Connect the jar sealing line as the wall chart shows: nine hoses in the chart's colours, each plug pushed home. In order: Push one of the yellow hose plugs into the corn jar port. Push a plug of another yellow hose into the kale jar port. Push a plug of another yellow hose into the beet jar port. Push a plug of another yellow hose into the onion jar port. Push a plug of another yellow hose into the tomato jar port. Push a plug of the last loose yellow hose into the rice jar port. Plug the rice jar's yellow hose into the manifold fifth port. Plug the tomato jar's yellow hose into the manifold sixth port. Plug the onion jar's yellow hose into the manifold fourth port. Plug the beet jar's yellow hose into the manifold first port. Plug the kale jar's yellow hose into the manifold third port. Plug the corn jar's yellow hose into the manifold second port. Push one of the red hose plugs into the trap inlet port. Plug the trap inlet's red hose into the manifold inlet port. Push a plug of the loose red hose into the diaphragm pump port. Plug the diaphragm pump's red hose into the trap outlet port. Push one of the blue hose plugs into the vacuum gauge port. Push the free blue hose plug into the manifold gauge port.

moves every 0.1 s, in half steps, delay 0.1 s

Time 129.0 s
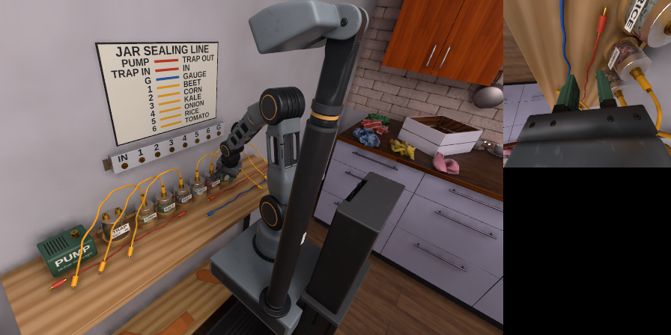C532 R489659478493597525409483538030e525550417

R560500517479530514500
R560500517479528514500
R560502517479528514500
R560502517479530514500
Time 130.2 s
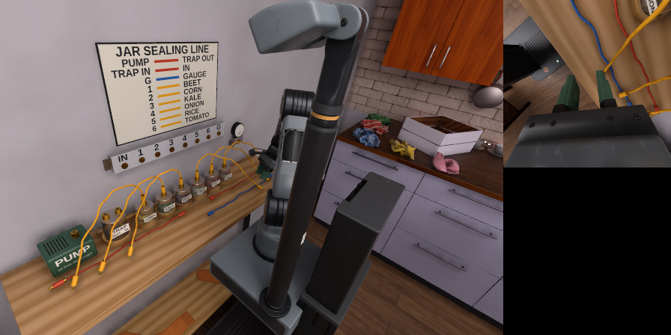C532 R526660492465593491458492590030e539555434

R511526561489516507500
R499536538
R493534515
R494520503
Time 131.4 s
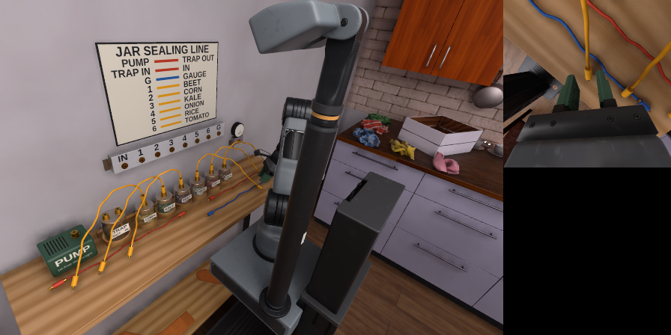C532 R527672502452588493485500599030e544565449

R486542499499522506500
R486538499498512504500
R488530499500504502500
R492518499
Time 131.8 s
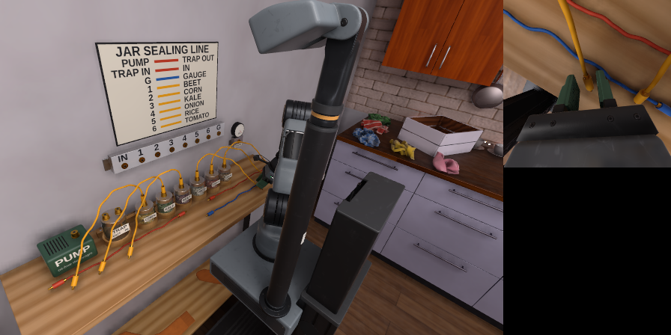C532 R525680502447585501502501600030e545569453

hold
hold
hold
R500500500500500500470
hold
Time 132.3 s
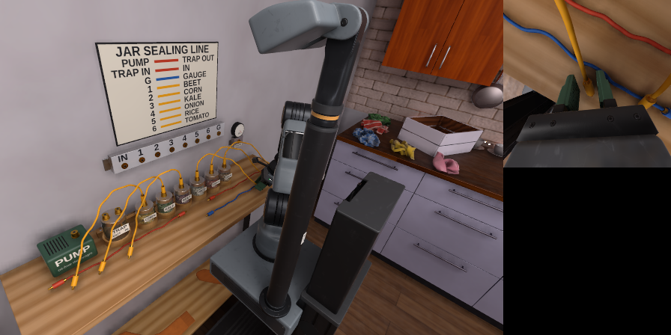C532 R524683502447585501502500600030e544570454

hold
hold
hold
hold
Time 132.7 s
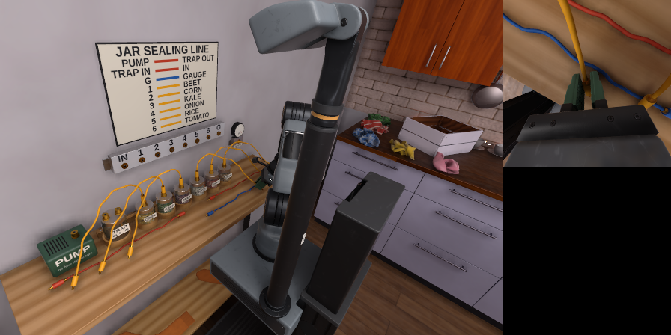C532 R524683502447585501502500600014e544570454

R502486500
R506460495
R503436488502494498500
R498418476506482497500
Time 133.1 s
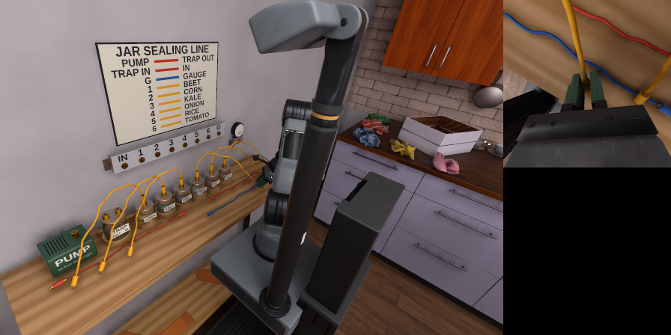C532 R524677501447585501502500600013e544567452

R493420470510472497500
R494430472512466495500
R494442476512464495500
R494448478512464495500
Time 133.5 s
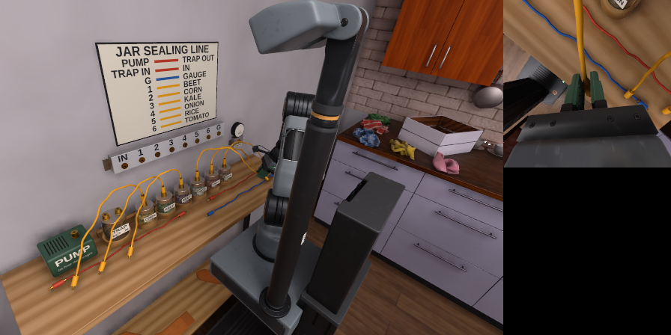C532 R523661495450587497481492598013e542558439

R494450476512464495500
R494450476512462495500
R492450479512462495500
R494450478512464495500
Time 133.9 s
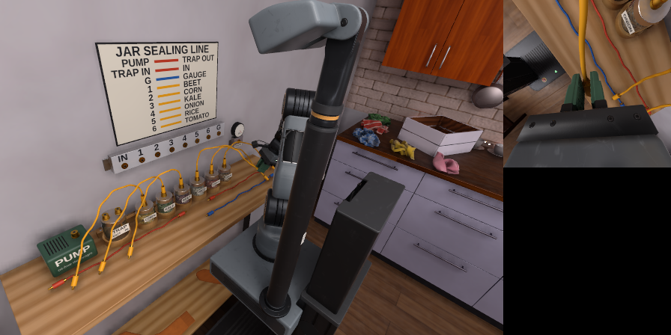C532 R522650491455589492454485588013e539553430

R494452478512464495500
R494450476512464495500
R492450479512464495500
R492450479512464495500
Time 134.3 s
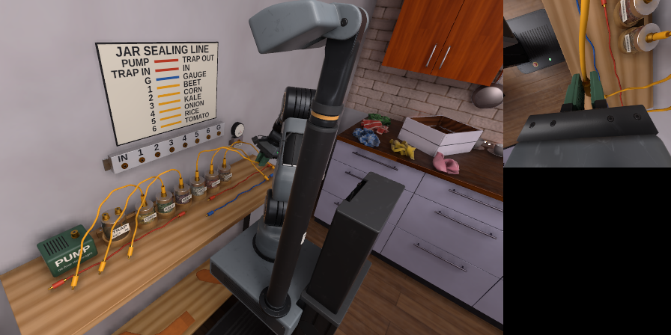C532 R521639486461591489432479571013e538550420

R490450481512464495500
R486452481512464495500
R481452484514462495500
R475454486514464495500
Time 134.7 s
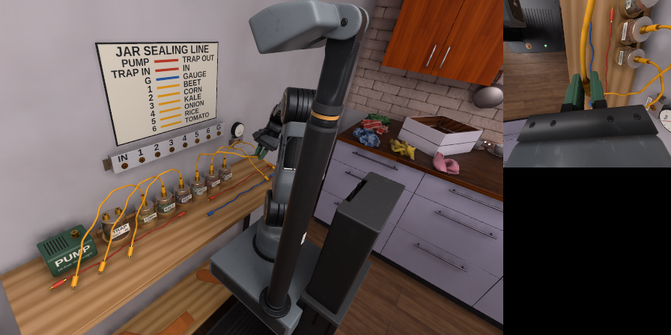C532 R518629482468594488415477547013e536548411

R467458491512464495500
R461466493512464495500
R456472500512464497500
R452478504512464497500
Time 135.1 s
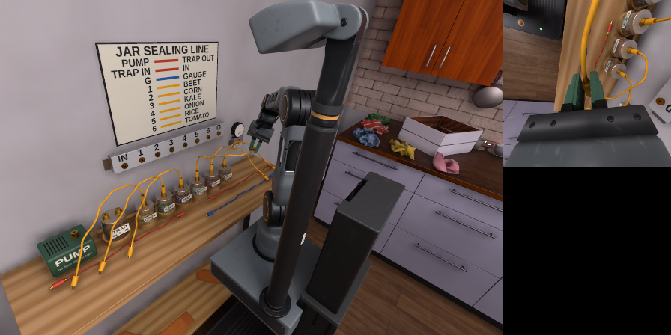C532 R511620480475596489405477520013e536547405

R449486508512464495500
R447492511512464495500
R447496513514464497500
R447500517514464497500
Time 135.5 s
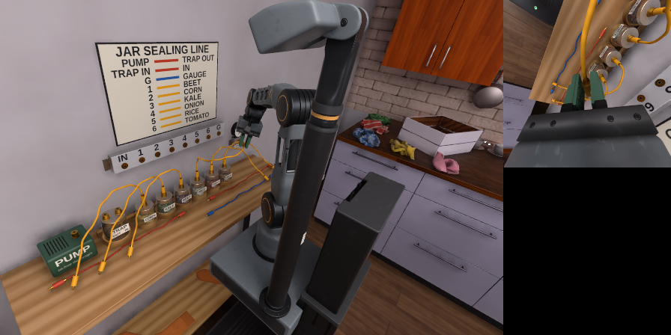C532 R500617482481598492402480492013e534547407

R447502517514464495500
R447502517512464495500
R449502516512464497500
R449502518514464497500
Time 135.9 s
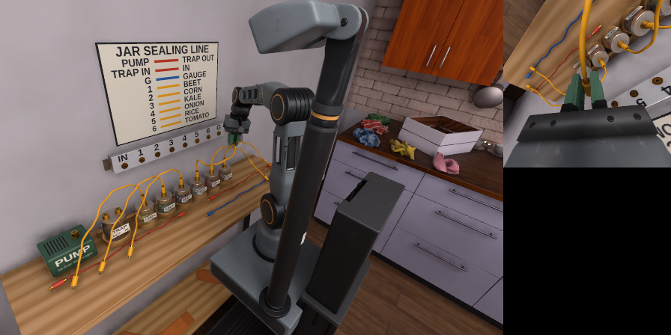C532 R489618485486599496408485464013e531548412

R447502519514464495500
R447504517514464495500
R443506517514464495500
R435508520512464497500
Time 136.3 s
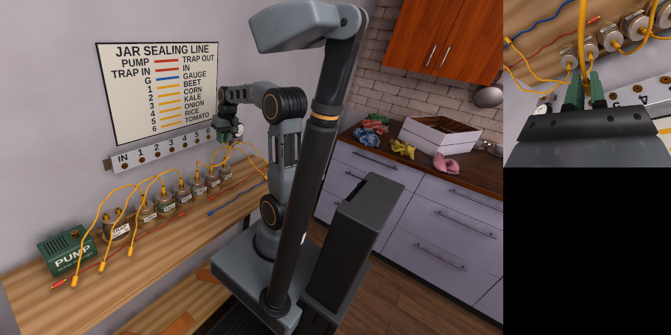C532 R477618489490599503421493439013e526550417

R430518524510470497500
R428532526508480497500
R442540523506490499500
R465542515
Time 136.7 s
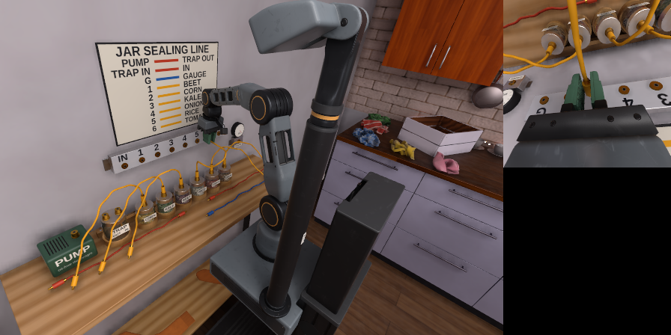C532 R462623494491599507435500424013e518553424

R487532509500500502500
hold
hold
hold
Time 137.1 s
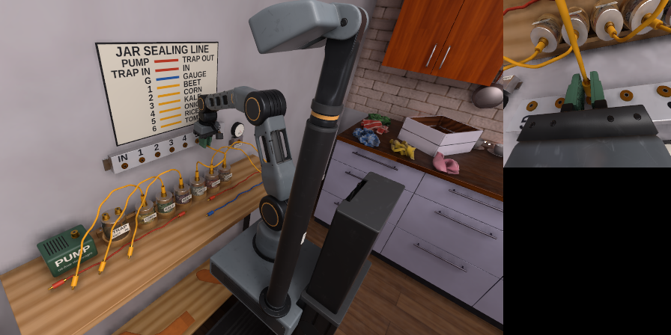C532 R459629496491599508435500424013e514556428

hold
hold
R498502502500500498500
R494504505
R491504507498500498500
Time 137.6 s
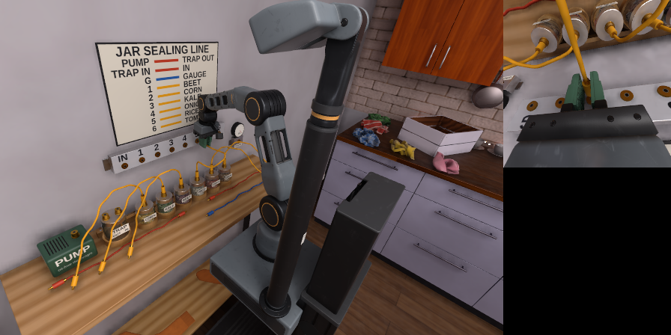C532 R459629496491599507435500424013e514556428

R491500507
R491498507
R493500507
R493500507
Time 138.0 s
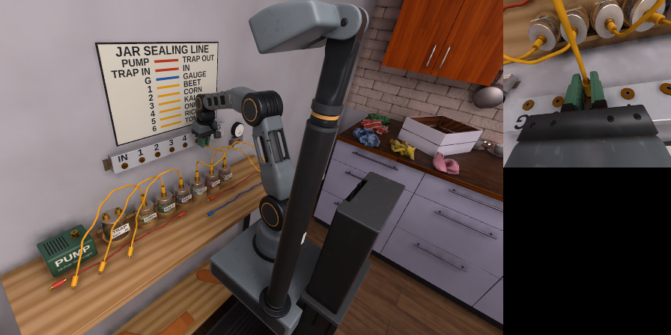C532 R457629498492599506435500424013e512557430

R492500505
R494500505
R495500506
R493500507
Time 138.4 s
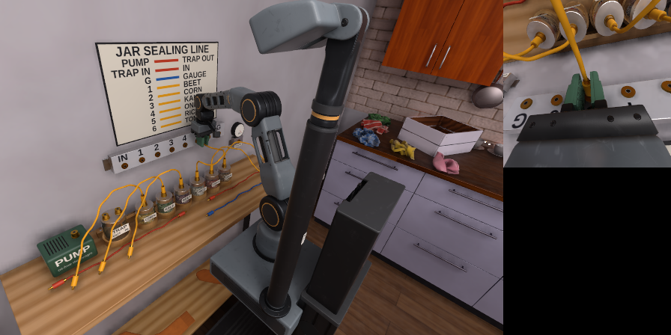C532 R456629499492600506435500424013e512558431

R493502507
R493502507
R493502507
R491502509
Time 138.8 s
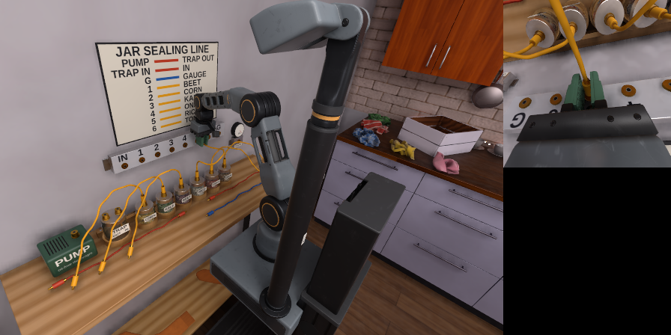C532 R456629499492600506435500424013e511559432

R487502511
R485502513
R481502516
R483502515
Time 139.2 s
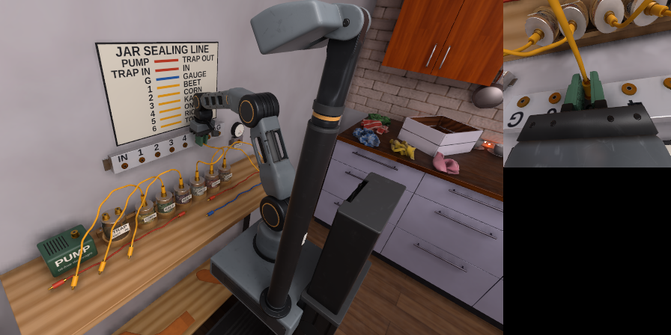C532 R455629500493600506435500424013e510560433

R481502516
R496504504500500500500
R494502505502500502500
hold
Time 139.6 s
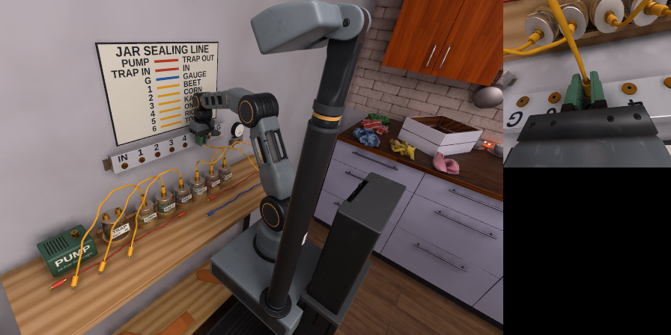C532 R455629500493600505435500424013e510560434

R494502505
hold
hold
R498502502500500500500
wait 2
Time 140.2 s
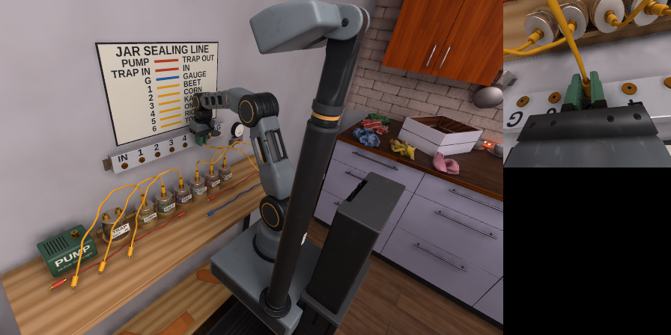C532 R455629500493600506435500424013e510560433

hold
R500500500
hold
hold
hold
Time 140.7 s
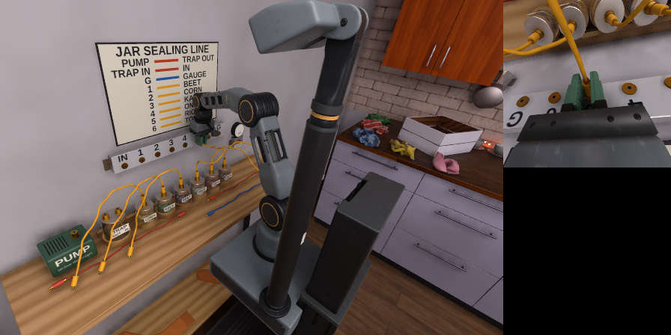C532 R455629500493600506435500424013e510560433

hold
R500500500500500500516
hold
hold
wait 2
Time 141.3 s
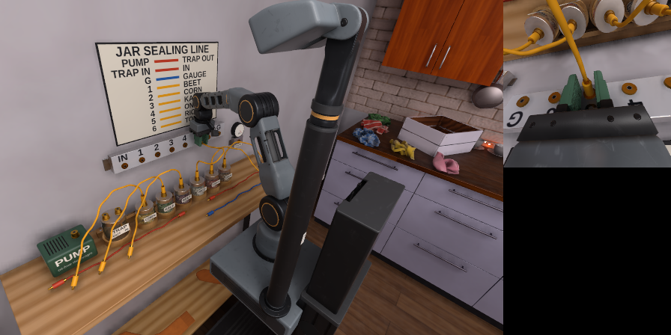C532 R455629500493600506435500424029e510560433

hold
R504490500502500502500
R512470495
R533456491500504500500
R566458492496512500500
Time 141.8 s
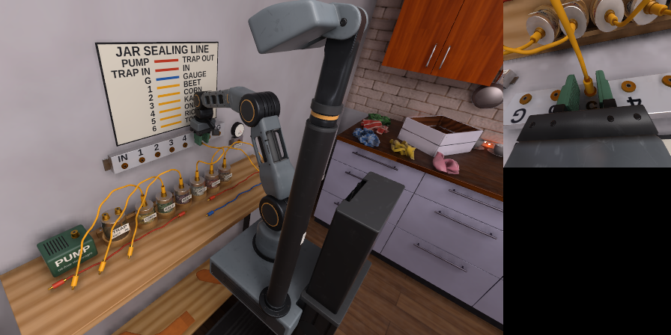C532 R456626500492599507435500424029e511558432

R586468495492520499500
R584480497490528499500
R574490498488534497500
R570496498486536497500
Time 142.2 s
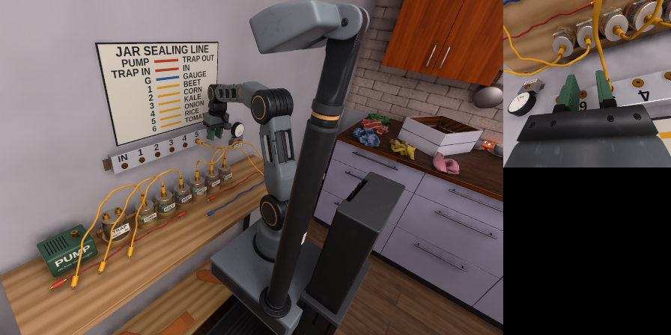C532 R471619498493600503425497434029e520554426

R570496500486536497500
R568496500486536497500
R566498500486536497500
R566498500486536499500
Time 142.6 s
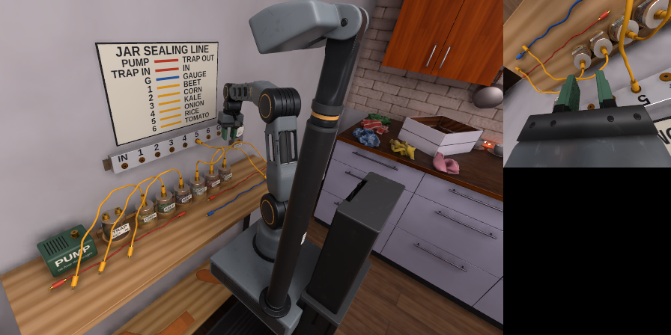C532 R486618498494600494410492457029e525552425

R566500500486534499500
R566502502486534497500
R565506504486534497500
R565512508486536497500
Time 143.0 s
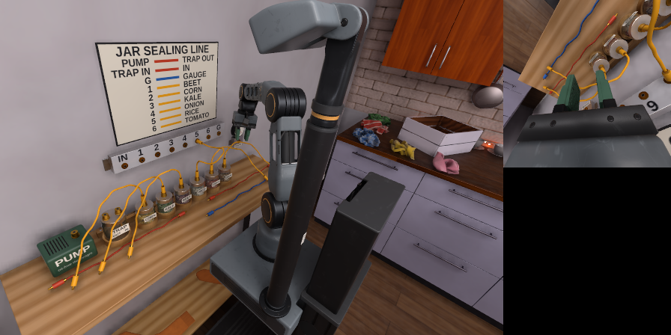C532 R501618498492599486402490483029e529552426

R561518513486536497500
R558524517484534497500
R552530522484534497500
R548536526486534497500
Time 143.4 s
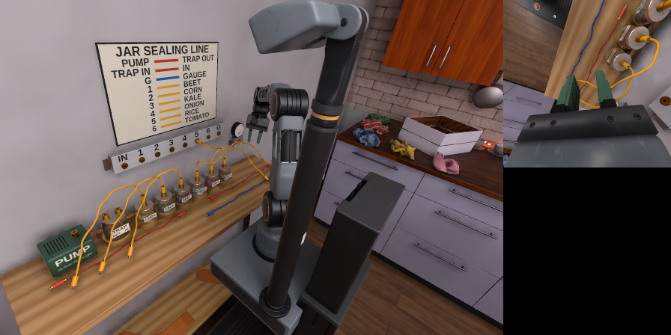C532 R514622500489597477401491510029e532554431

R543540528486534497500
R537544531486536499500
R531546531486536499500
R529548532484534497500
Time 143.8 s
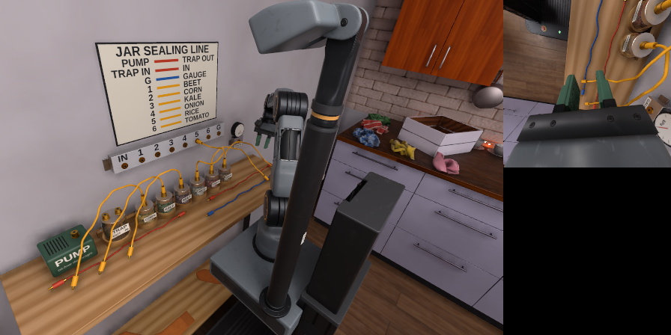C532 R523630506483594470407495537029e535559441

R527548534484534497500
R525550534484534499500
R523550534484534499500
R525550534484534499500
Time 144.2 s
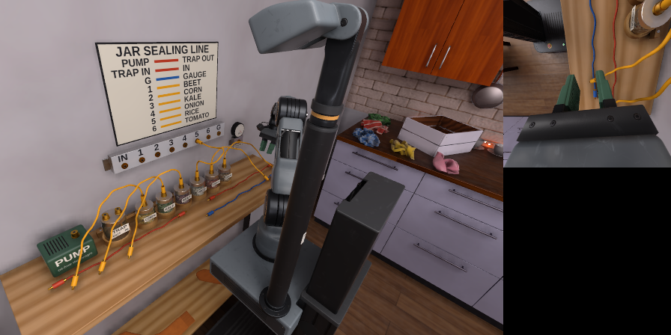C532 R529641514476590463420502559029e539567452

R525550534484534499500
R527554536484534499500
R525562536486530499500
R525570536490522499500
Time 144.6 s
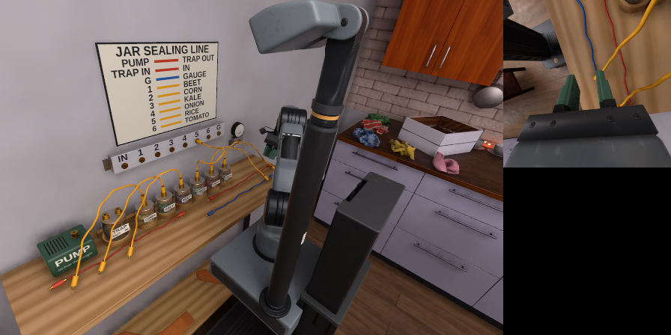C532 R535652521466585460437512577029e544579462

R519566529494512499500
R507554511498506500500
R498536500
R498516496
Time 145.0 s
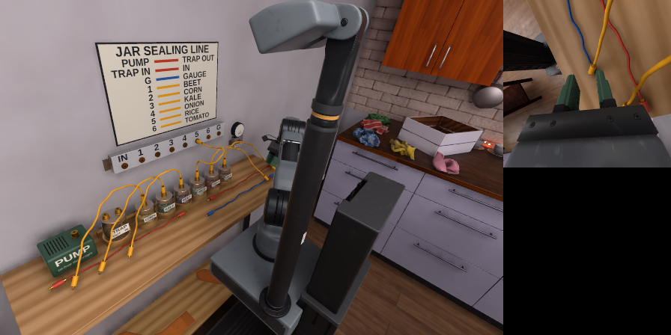C532 R538665527462583459446517583029e547591469

R498504500
hold
R500500500
R500504498500504500500
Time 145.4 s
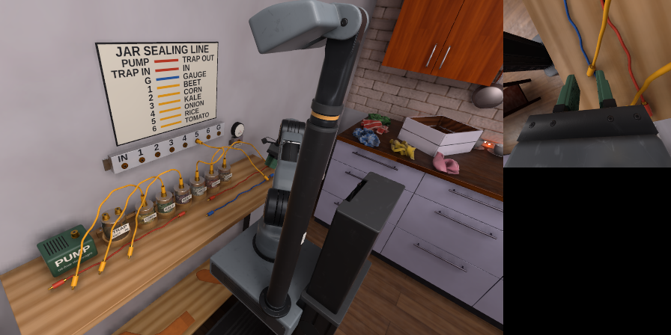C532 R538667526462583459447516583029e547592470

R498512496498516502500
R495516494498528504500
R495516494498534504500
R496516496498534504500
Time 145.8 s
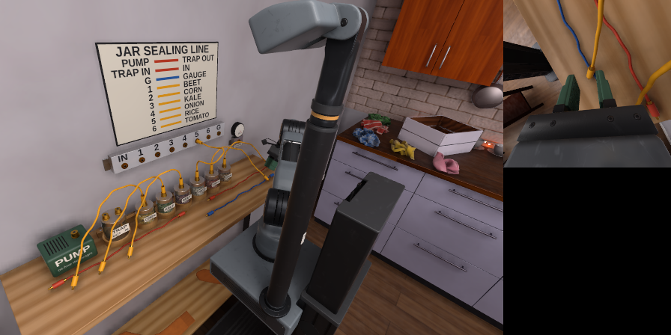C532 R537670526457582463456516588029e548591469

R496518496498534504500
R496518498498534504500
R496516496496534504500
R494520497496532504500
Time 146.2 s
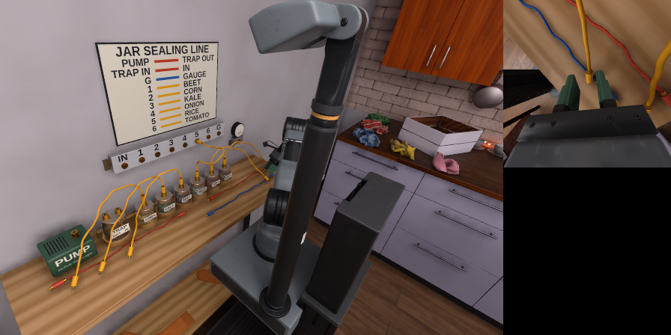C532 R536673525446580474479517596029e550588467

R490530495498524504500
R487534493500514502500
R486530495
R490520497
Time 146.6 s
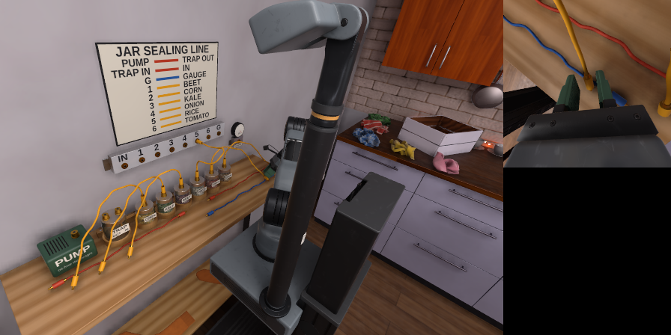C532 R534679524440578483497518598029e551588467

R494510499
hold
R500500500
hold
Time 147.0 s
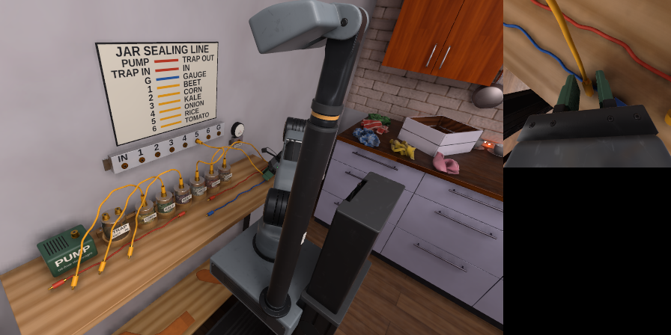C532 R533682523440579484497518598029e551589467

R500500500500500500470
R500500500
hold
hold
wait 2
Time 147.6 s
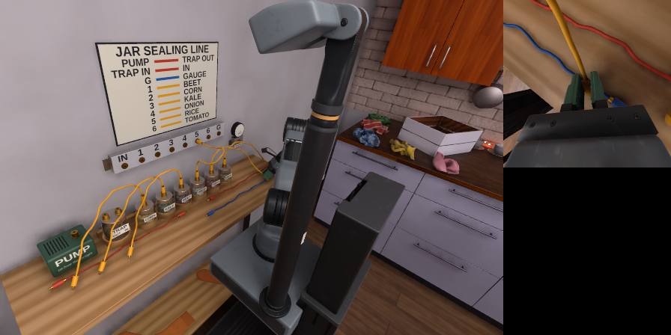C532 R533682523440579484497518598014e551589467

R502488498
R506464495
R507440489504496500500
R504422476508486499500
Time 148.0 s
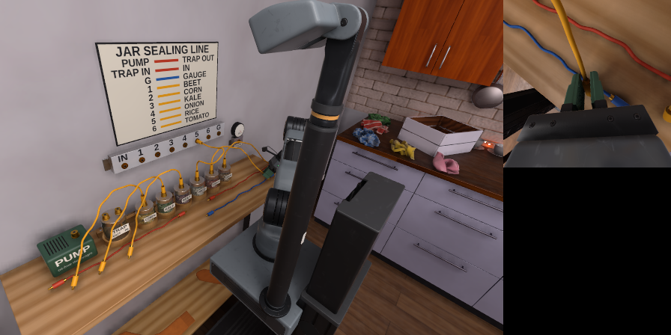C532 R533679523440579484497518598013e551586466

R499418466512476501500
R499430468516470501500
R498444472518468500500
R498450472520466500500
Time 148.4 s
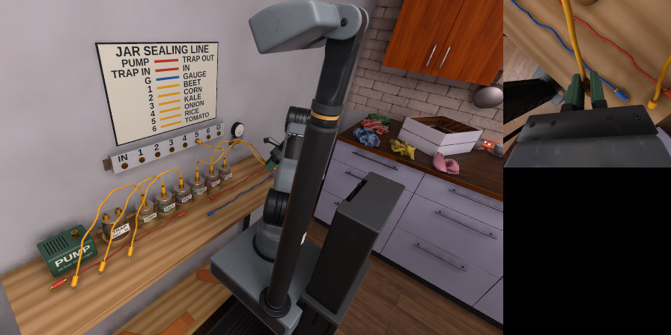C532 R534663517443580482482509598013e549574458

R498450472520466500500
R498450472518468498500
R498450474518468498500
R496450474518466500500
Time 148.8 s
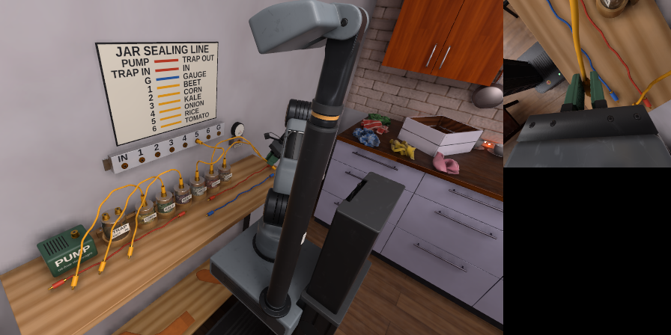C532 R533652511448583481459495591013e547566450

R498450472518466500500
R498450474518466500500
R498450472518466502500
R496452474518466502500
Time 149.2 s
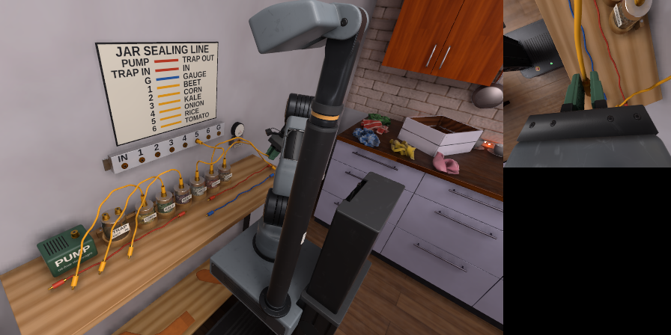C532 R533641505452586480437482576013e544559441

R494452474518466500500
R490450475516466501500
R484452477516466501500
R478454480516466501500
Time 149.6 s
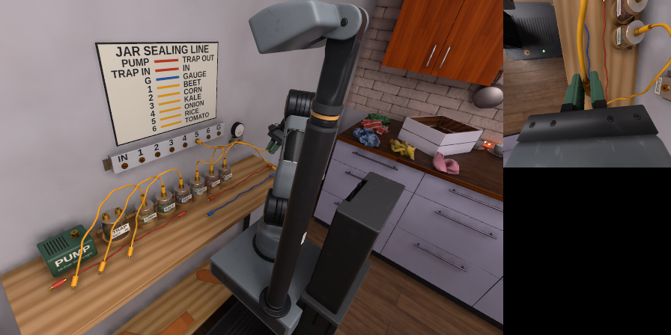C532 R531630500456588481421472555013e542554432

R469458485518466500500
R461464489516466503500
R455470494516466503500
R452478500516466501500
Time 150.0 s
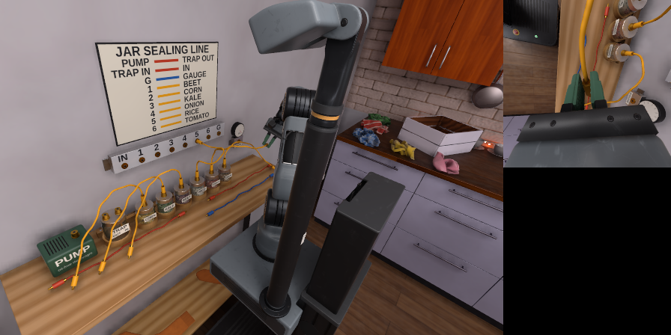C532 R525621496460590482410466529013e539551425

R448486504516466501500
R445492509516466503500
R445496511516466503500
R445500513516466503500
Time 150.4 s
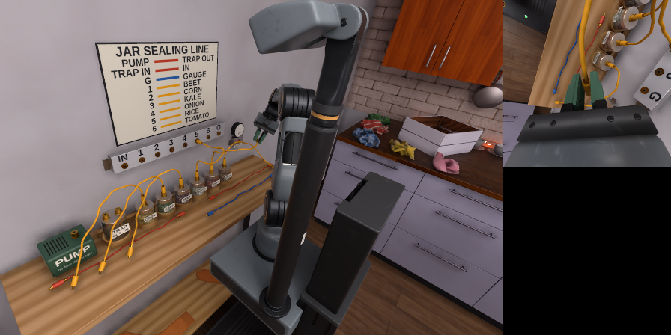C532 R514618497464592483407464500013e536551424

R445502515516466503500
R445502515516466503500
R447502515516466501500
R447502515516466501500
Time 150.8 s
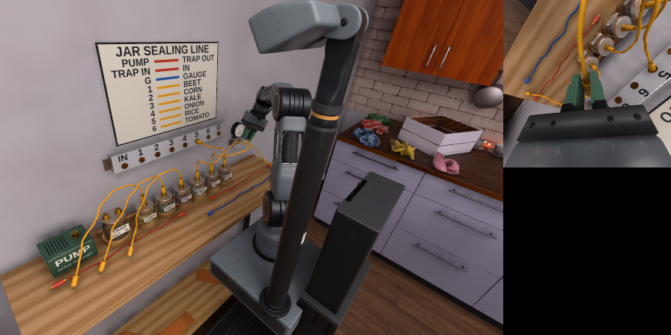C532 R502618500467593485411464472013e532552426

R445502517516466503500
R445504515516464503500
R441506515516466501500
R433510518516466501500
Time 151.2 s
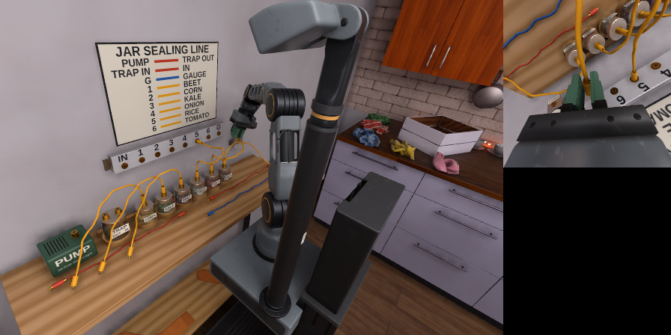C532 R491619504470595488422468446013e528554430

R427518518512470501500
R425530516508480501500
R437536513506490501500
R460538505502498502500
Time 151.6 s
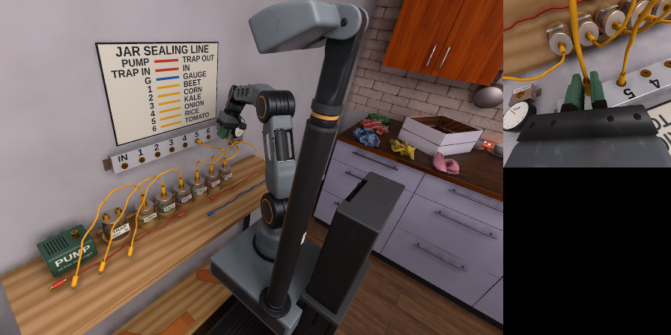C532 R475623507472595490436474428013e522557436

R480532502
hold
R498504500
hold
